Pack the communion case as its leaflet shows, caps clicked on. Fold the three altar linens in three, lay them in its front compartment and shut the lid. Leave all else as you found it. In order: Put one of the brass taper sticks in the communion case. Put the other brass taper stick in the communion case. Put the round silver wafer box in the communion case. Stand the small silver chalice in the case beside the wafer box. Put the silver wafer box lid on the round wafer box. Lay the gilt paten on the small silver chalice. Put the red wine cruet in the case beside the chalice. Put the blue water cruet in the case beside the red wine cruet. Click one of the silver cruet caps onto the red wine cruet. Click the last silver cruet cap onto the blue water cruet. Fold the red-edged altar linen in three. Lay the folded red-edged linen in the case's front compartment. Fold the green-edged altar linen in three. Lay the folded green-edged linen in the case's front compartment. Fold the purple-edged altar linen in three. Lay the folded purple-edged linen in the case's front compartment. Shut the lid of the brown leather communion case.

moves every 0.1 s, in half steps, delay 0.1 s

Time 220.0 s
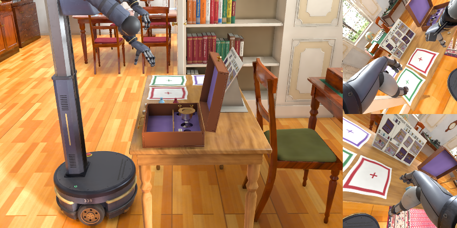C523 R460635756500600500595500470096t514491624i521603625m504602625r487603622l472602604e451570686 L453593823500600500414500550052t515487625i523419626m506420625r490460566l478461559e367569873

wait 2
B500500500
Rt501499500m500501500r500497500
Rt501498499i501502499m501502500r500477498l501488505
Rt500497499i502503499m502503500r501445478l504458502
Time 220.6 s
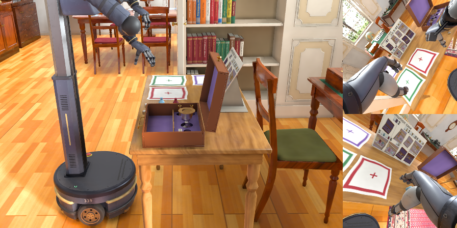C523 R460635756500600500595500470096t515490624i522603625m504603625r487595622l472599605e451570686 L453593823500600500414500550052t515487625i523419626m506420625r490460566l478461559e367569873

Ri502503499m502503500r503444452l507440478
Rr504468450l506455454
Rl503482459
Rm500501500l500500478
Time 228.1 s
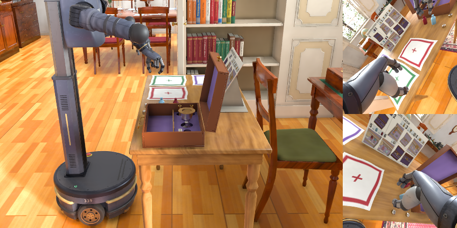C523 R478642733499600499597501477041t515519624i523575626m506575625r490540566l478539560e459574659 L453636823500600500414500550052t515487625i523419626m506420625r490460566l478461559e367611873

R553520433502496498500t501506499i500496499m500495499r500500499l501500499e465480440
R555520433500494498500t500502500i500498500m500499500r499500500e463488444
R555522433500494500500t500507499i500495499m500497499r500500499l500500498e463490448
R551526435500494500500t499499500i500501500m500501500r500500501l500500501
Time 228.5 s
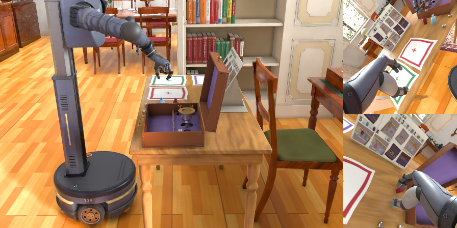C523 R490647718500600499598500481033t515523624i523571625m506571625r490540565l479539559e451571647 L453636823500600500414500550052t515487625i523419626m506420625r490460566l478461559e367611873

R549528437l500500501
R541536443500498500500
R535540454
R528538464
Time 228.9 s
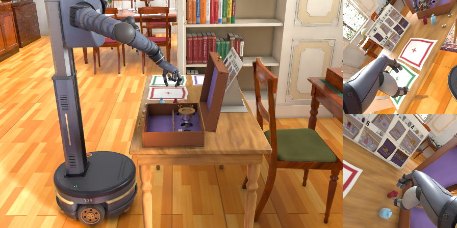C523 R500654705499600500599501483035t515522624i523572625m506572625r490540566l479539560e446572642 L453636823500600500414500550052t515487625i523419626m506420625r490460566l478461559e367611873

R520532472
R512522482e500502500
R508512490
hold
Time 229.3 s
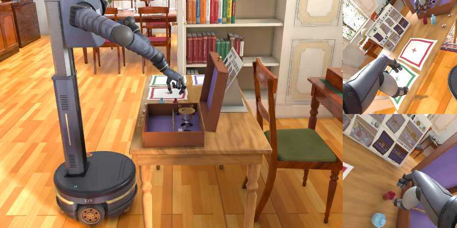C523 R504660700499600500599501483035t515522624i523572625m506572625r490540566l479539560e446573641 L453636823500600500414500550052t515487625i523419626m506420625r490460566l478461559e367611873

R500502500
hold
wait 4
R500498500
hold
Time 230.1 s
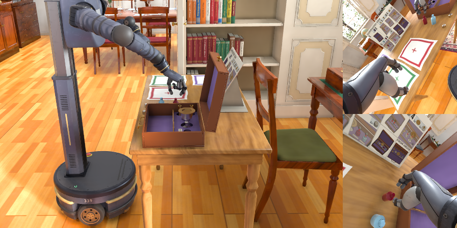C523 R505660700500600500599500483035t515522624i523572625m506572625r490540566l479539560e446573642 L453636823500600500414500550052t515487625i523419626m506420625r490460566l478461559e367611873

R500498500
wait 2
R498502500
R498504500
R496506500
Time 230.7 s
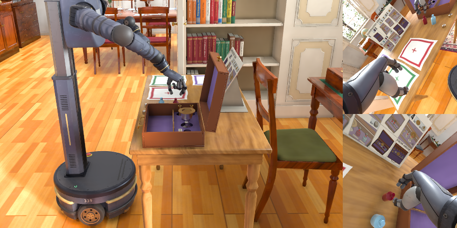C523 R504661700500600500599500483035t515522624i523572625m506572625r490540566l479539560e446573641 L453636823500600500414500550052t515487625i523419626m506420625r490460566l478461559e367611873

R496510500
R496514500
R496518500
R498520500
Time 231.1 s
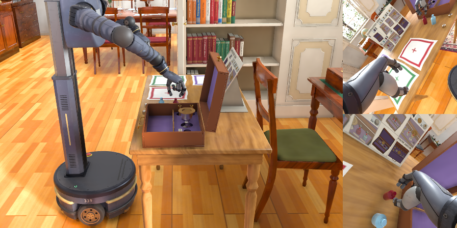C523 R504664700500600500599500483035t515522624i523572625m506572625r490540566l479539560e446575642 L453636823500600500414500550052t515487625i523419626m506420625r490460566l478461559e367611873

R498520500
R500516500
R500512500
R500508500
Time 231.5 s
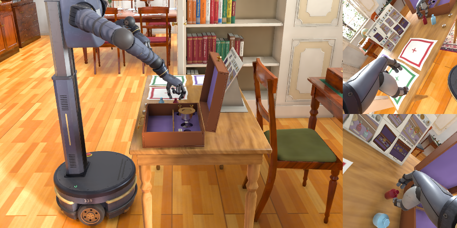C523 R504667700500600500599500483035t515522624i523572625m506572625r490540566l479539560e446577643 L453636823500600500414500550052t515487625i523419626m506420625r490460566l478461559e367611873

R500506500
hold
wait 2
Rt500504500i500496500m500496500
hold
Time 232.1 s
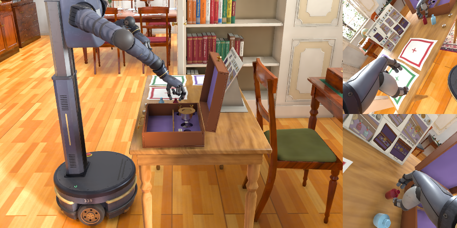C523 R504668700500600500599500483035t515522624i523572625m506572625r490540566l479539560e446578643 L453636823500600500414500550052t515487625i523419626m506420625r490460566l478461559e367611873

Rt500504500i500496500m500496500
Rt500503500i500496500m500496500
Rt500503500i500496500m500496500
Rt500503500i500496500m500496500
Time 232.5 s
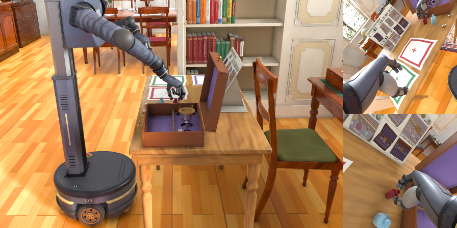C523 R504668700500600500599500483024t515527624i523566625m506566625r490540566l479539560e446578643 L453636823500600500414500550052t515487625i523419626m506420625r490460566l478461559e367611873

Rt500503500i500496500m500496500
Rt500503500i500496500m500496500
Rt500503500i500496500m500496500
Rt500504500i500496500m500496500
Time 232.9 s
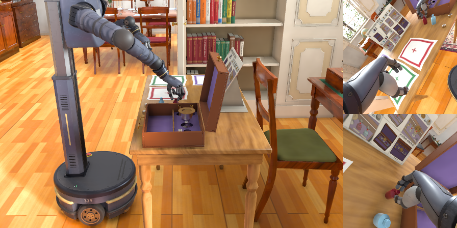C523 R504668700500600500599500483016t515530624i523561625m506561625r490540566l479539560e446578643 L453636823500600500414500550052t515487625i523419626m506420625r490460566l478461559e367611873

Rt500504500i500496500m500496500
Rt500504500i500495500m500496500
Rt500504500i500495500m500496500
Rt500499500i500501500m500496500
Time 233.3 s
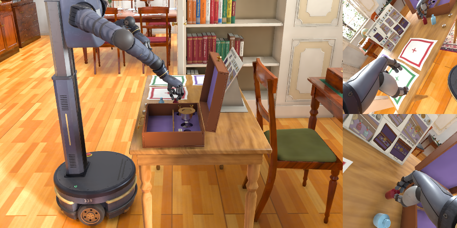C523 R504668700500600500599500483008t515534624i524557626m506556625r490540566l479539560e446578643 L453636823500600500414500550052t515487625i523419626m506420625r490460566l478461559e367611873

Rt500501500i500498499m501500500
Rt501508498i499495499m500498499r500500499l500500499
Rt501514496i499493498m500496498r500500497l501500497
hold
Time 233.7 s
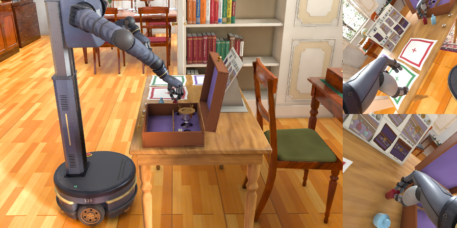C523 R504668700500600500599500483006t515535624i524556626m506555625r490540566l479539559e446578643 L453636823500600500414500550052t515487625i523419626m506420625r490460566l478461559e367611873

Rt501513496i498492497m499494497r500500497l501500497
Rr500500497l501500497
Rr500500497
Rr500500497l500500498
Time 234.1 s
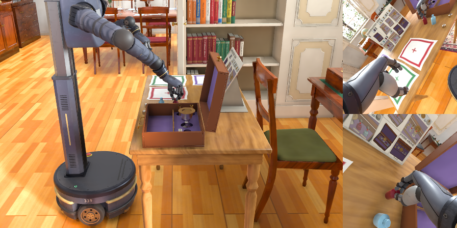C523 R504668700500600500599500483004t515536624i524555626m506555625r490540562l479539555e446578643 L453636823500600500414500550052t515487625i523419626m506420625r490460566l478461559e367611873

hold
Rr500501497l500500498
hold
hold
R500494500m500495498r499501498l500501499
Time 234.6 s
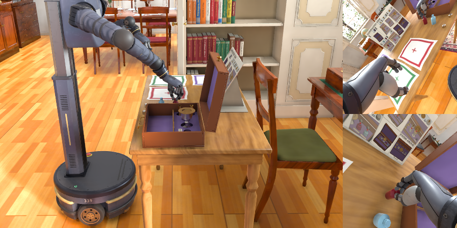C523 R504668700500600500599500483004t515536624i524555626m506555625r491541558l479539553e446578643 L453636823500600500414500550052t515487625i523419626m506420625r490460566l478461559e367611873

R500486500
R500474500
R500464500r500502499l500501499
R500452500e498470490
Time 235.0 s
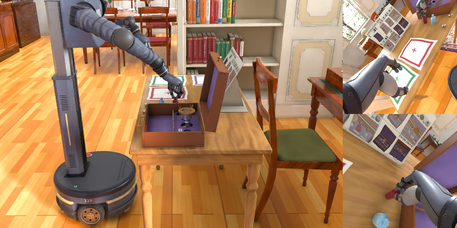C523 R504664700500600500599500483004t515536624i524555626m506555625r490541556l478540552e445576641 L453636823500600500414500550052t515487625i523419626m506420625r490460566l478461559e367611873

R500442500e496466488
R500432500500498500500l500501500e492464486
R498430494t502515495i498491497m500494497e488464484
R496438482t502516494m500493496e480468478
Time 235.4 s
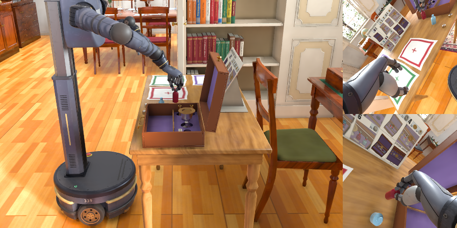C523 R504651699500600500599500484004t515536624i524555626m506555625r490543556l478542551e443568638 L453636823500600500414500550052t515487625i523419626m506420625r490460566l478461559e367611873

R492452470t502517494i498490496e472476474
R487464456e462478468
R485476442
R483484434
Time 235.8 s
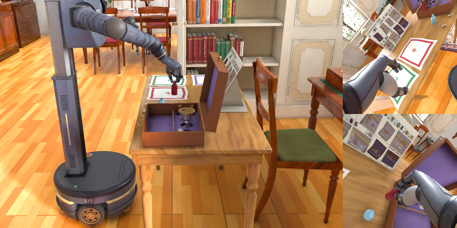C523 R502641692500600500599500484003t515536624i524555626m506555625r490543556l478542551e435563631 L453636823500600500414500550052t515487625i523419626m506420625r490460566l478461559e367612873

R481488428
R481490428
R483492426
R487492426
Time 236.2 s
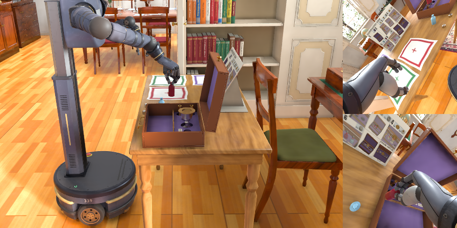C523 R497639676500600500599500484003t515536624i524555626m506555625r490543556l478542551e420562623 L453636823500600500414500550052t515487625i523419626m506420625r490460566l478461559e367611873

R493494426
R499496426e454492483
R501496426
R503498426
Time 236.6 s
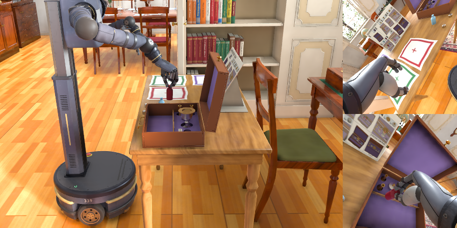C523 R496637660500600500599500484003t515536624i524555626m506555625r490543556l478542551e409561619 L453636823500600500414500550052t515487625i523419626m506420625r490460566l478461559e367611873

R505500424t502514495i498492497m500494497
R507500424t501512496i498493497m500495498
R507500426i498492497
R513500430i498493497
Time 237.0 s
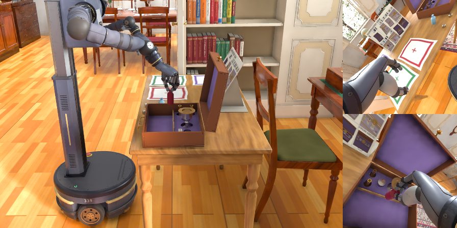C523 R497637643500600500599500484004t515536624i524555626m507555625r490543556l478542551e403561618 L453636823500600500414500550052t515487625i523419626m506420625r490460566l478461559e367611873

R521500434t501514496i498492497m499494497
R533500442t501513496
R543502449t502514495i498491497m499493497
R549504459t502516494i497490496
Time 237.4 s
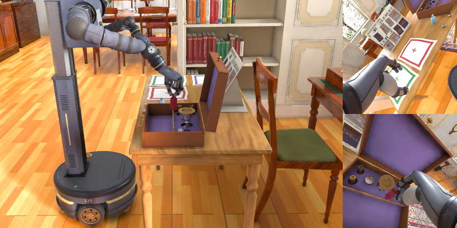C523 R503638629500600500599500484004t515536624i524555626m506555625r490543556l478542551e407561619 L453636823500600500414500550052t515487625i523419626m506420625r490460566l478461559e367611873

R550506467t502517494m500493496e550494513 Le500500500
R544504475
R536500480
R522502486
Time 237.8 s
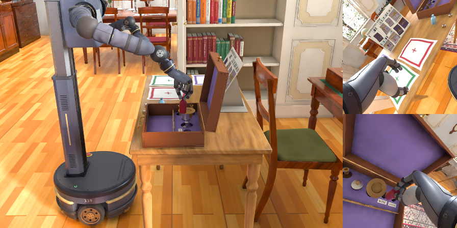C523 R513639622500600500599500484004t515536624i524556626m506555625r490543556l478542551e416560621 L453636823500600500414500550052t515487625i523419626m506420625r490460566l478461559e367611873

R512500492
R506498498
hold
R500500500
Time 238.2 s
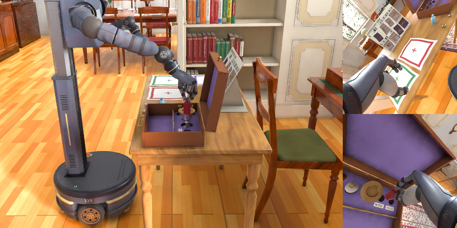C523 R516639621500600500599500484004t515536624i524556626m506555625r490543556l478542551e418561622 L453636823500600500414500550052t515487625i523419626m506420625r490460566l478461559e367611873

hold
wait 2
R500502500
R500504500
R498510500
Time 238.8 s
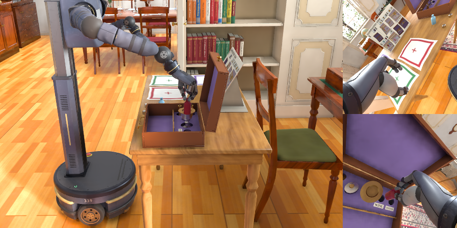C523 R516640621500600500599500484004t515536624i524556626m506555625r490543556l478542551e418561622 L453636823500600500414500550052t515487625i523419626m506420625r490460566l478461559e367611873

R498516500
R500524500
R500528500500500498500
R500534502
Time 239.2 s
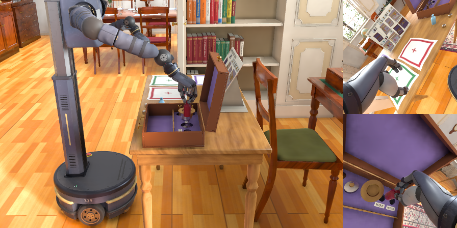C523 R516644621500600500599500484004t515536624i524556626m506555625r490543556l478542551e419562623 L453636823500600500414500550052t515487625i523419626m506420625r490460566l478461559e367611873

R500536500
R498536500500500498500
R498534500
R500532500498500498500
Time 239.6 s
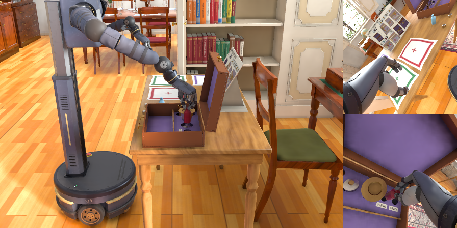C523 R516652621501600500599499484004t515536624i524556626m507555625r490543556l478542551e422565624 L453636823500600500414500550052t515487625i523419626m506420625r490460566l478461559e367611873

R500530500
R500526502
R498520500
R500512500
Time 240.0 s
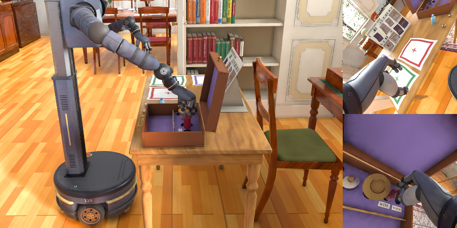C523 R516658621502600499599498484004t515536624i524556626m507555625r490543556l478542551e424568625 L453636823500600500414500550052t515487625i523419626m506420625r490460566l478461559e367611873

R498506500e504498502
R500502500e504496502
R500500500e500500500
Re500498500
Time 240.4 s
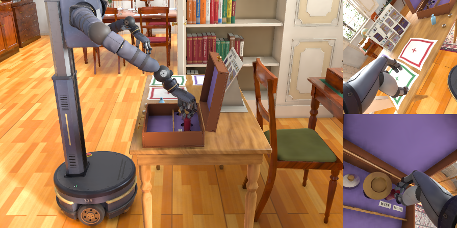C523 R516660621502600499599498484004t515536624i524556626m507555625r490543556l478542551e424568625 L453636823500600500414500550052t515487625i523419626m506420625r490460566l478461559e367611873

hold
hold
hold
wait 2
R502502502
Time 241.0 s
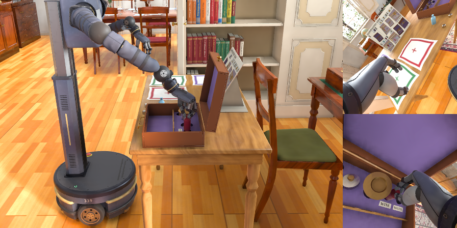C523 R516660621502600499599498484004t515536624i524556626m507555625r490543556l478542551e425567625 L453636823500600500414500550052t515487625i523419626m506420625r490460566l478461559e367611873

R502506502
R502508502t501516494
R500508500
R500510500
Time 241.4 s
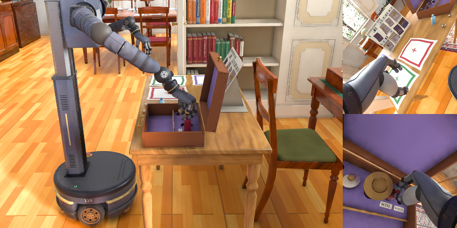C523 R516661621502600499599498484004t515536624i524556626m507555625r490543556l478542551e426568626 L453636823500600500414500550052t515487625i523419626m506420625r490460566l478461559e367611873

R500510500
R500510500
R500510500
R500512500
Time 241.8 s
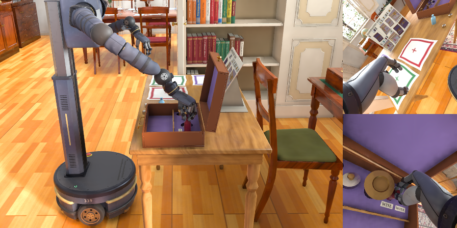C523 R516664621502600499599498484004t515536624i524555626m507555625r490543556l478542551e427569627 L453636823500600500414500550052t515487625i523419626m506420625r490460566l478461559e367611873

R500510500
R500508500
R500506500
R500504500
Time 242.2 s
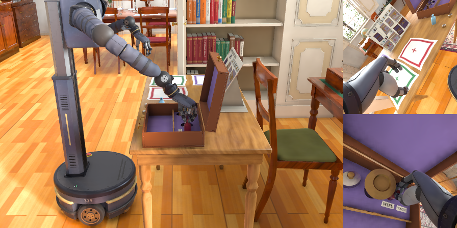C523 R516666621502600499599498484004t515536624i524555625m506555625r490543556l478542551e427570627 L453636823500600500414500550052t515487625i523419626m506420625r490460566l478461559e367611873

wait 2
Rt501513496i499492498m499494498
Rt500505498i500497499m500498499
Rt500499500i500501500m500501500
Rt500498500i499502500m500502500
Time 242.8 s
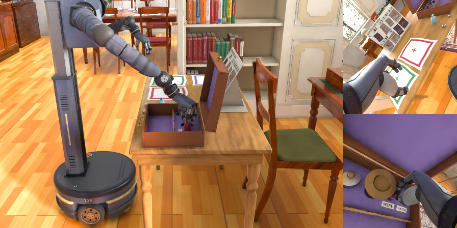C523 R516666621502600499599498484005t515535624i524556626m506555625r490543556l478542551e427570627 L453636823500600500414500550052t515487625i523419626m506420625r490460566l478461559e367611873

Rt500497500i500503500m500503500
Rt500496500i500504500m500504500
Rt500490500i500513499m500513500r500499502l500500502
Rt500490500i499513499m500513500r500498506l501498505
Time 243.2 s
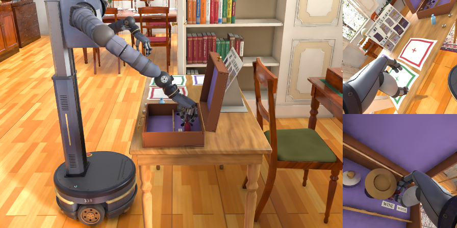C523 R516666621502600499599498484017t515529624i524562626m506562625r490543556l478542551e428571627 L453636823500600500414500550052t515487625i523419626m506420625r490460566l478461559e367611873

Ri500509500r500499504l501497505
R500500500r500497504l501498505
Rr500498504l500500503
Rm500501501l500500502
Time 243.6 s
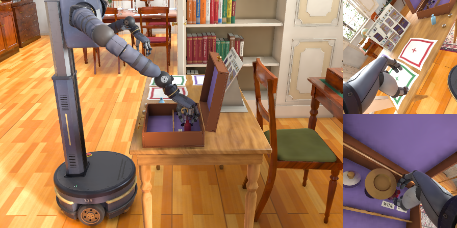C523 R516666621502600499599498484034t515522624i524571625m506571625r490539563l478539558e428571627 L453636823500600500414500550052t515487625i523419626m506420625r490460566l478461559e367611873

Rl500500502
Rr500500502
Rr500501501
Rr500501501
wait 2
R500494500
R500486500
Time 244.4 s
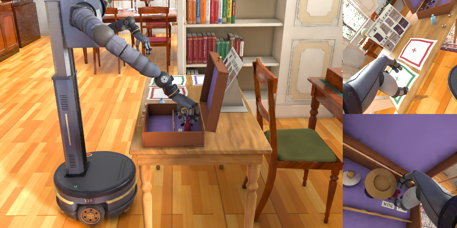C523 R516666621502600499599498484034t515522624i524571626m506572626r490540566l478539560e427570627 L453636823500600500414500550052t515487625i523419626m506420625r490460566l478461559e367611873

R500472500
R498460500502500502500
R494448502
R490440506500500502500
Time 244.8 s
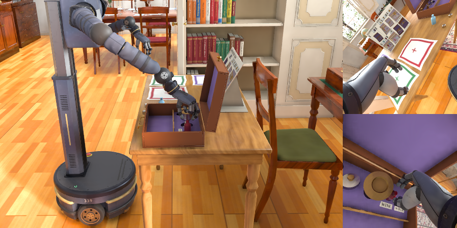C523 R516659621501600500599499484034t515522624i524571626m506572626r490540566l478539560e424567625 L453636823500600500414500550052t515487625i523419626m506420625r490460566l478461559e367611873

R472446514500500502500
R450462523
R432476531500500502500
R422484535
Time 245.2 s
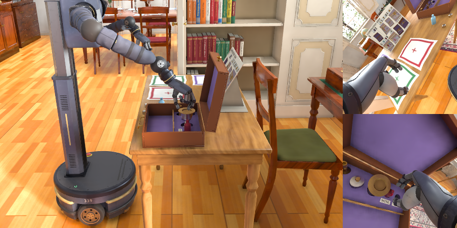C523 R508649625500600499599500484034t515522624i524571626m506572626r490540566l478539560e411563620 L453636823500600500414500550052t515487625i523419626m506420625r490460566l478461559e367611873

R425488541
R429492547
R447496559
R467502570
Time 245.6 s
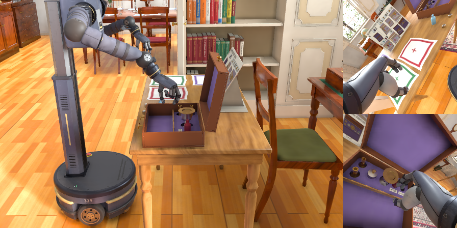C523 R492646634500600499599500484034t515522624i524571626m506572626r490540566l478539560e398563617 L453636823500600500414500550052t515487625i523419626m506420625r490460566l478461559e367611873

R481506582
R489508588e532500504
R493508590e546500507
R493506588e548502509
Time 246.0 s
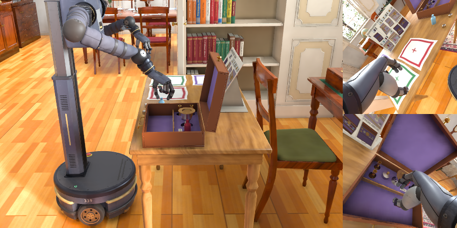C523 R488647652500600499599500484034t515522624i524571626m506572626r490540566l478539560e404563618 L453636823500600500414500550052t515487625i523419626m506420625r490460566l478461559e367611873

R491506590e552508513
R491506590e556508515
R491508590e564510521
R493508590
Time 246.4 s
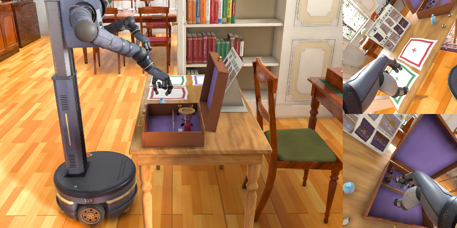C523 R486649672500600500599500484034t515522624i524571626m506572626r490540566l478539560e417565622 L453636823500600500414500550052t515487625i523419626m506420625r490460566l478461559e367611873

R493510588
R493514584
R493524576
R497534564e558526539
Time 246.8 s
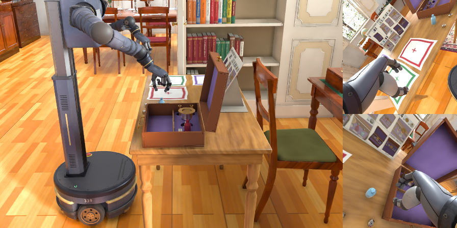C523 R485652691500600500599500484034t515522624i524571626m506572626r490540566l478539560e431570629 L453636823500600500414500550052t515487625i523419626m506420625r490460566l478461559e367611873

R499538548e548524537
R498534536
R498524524
R500512514
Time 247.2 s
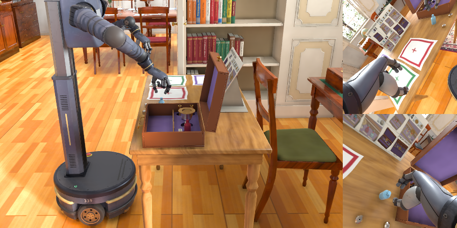C523 R484659701499600499599501484034t515522624i524571626m506572626r490540566l478539560e440575636 L453636823500600500414500550052t515487625i523419626m506420625r490460566l478461559e367611873

R500506506
hold
hold
R500502500
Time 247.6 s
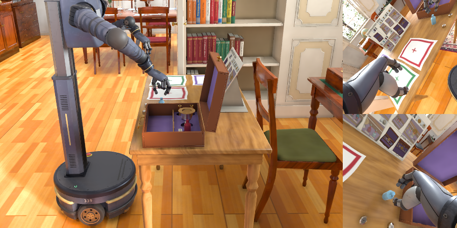C523 R484661702500600499599500484034t515522624i524571626m506572626r490540566l478539560e440576637 L453636823500600500414500550052t515487625i523419626m506420625r490460566l478461559e367611873

R500508502
R498516504
R498522504
R498526502
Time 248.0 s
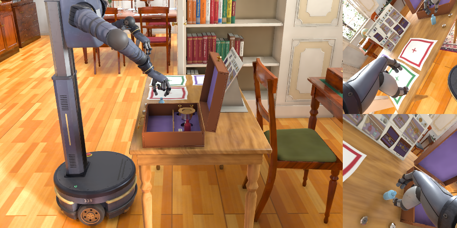C523 R484664703499600499599500484034t515522624i524571626m506572626r490540566l478539560e441578638 L453636823500600500414500550052t515487625i523419626m506420625r490460566l478461559e367611873

R500526500
R500518500
R500510500
R500504500
